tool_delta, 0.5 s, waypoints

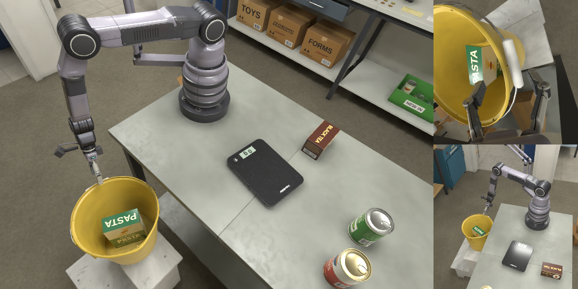R -364 822 458, 8 91 -41, -59 38 71, 62. Camera 1609, 5 80 60, 100 -6 0

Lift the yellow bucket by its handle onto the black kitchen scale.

R504500535500500500500
